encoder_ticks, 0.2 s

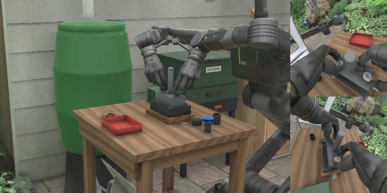R joints 103 36 -90 85 118 -59 -9, 533 -51 119, -30 18 -94, 52 85 0, 18, tips 15 30 124, 24 62 125, 6 64 125, -10 43 56, -22 42 51. L joints 118 19 -105 109 65 -93 146, 531 46 120, 26 -22 -94, -66 -75 -1, 18, tips 15 -30 124, 24 -62 125, 6 -64 126, -10 -43 56, -22 -42 51. Torso joints 181. Base. Camera 1424 1340 519, -48 -84 -26, -87 50 1
3215,2455,1026,3018,3388,1381,1945,18,15,30,124,24,62,125,6,64,125,-10,43,56,-22,42,51,3389,2268,849,3292,2790,993,3705,18,15,-30,124,24,-62,125,6,-64,126,-10,-43,56,-22,-42,51,181,0,0,2048

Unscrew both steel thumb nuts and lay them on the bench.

3198,2430,1052,2969,3427,1321,1840,3,15,43,120,23,58,124,6,58,123,-10,43,56,-21,42,51,3388,2207,851,3230,2852,912,3818,3,17,-46,119,23,-55,123,6,-53,122,-11,-42,56,-21,-42,51,181,0,0,2048
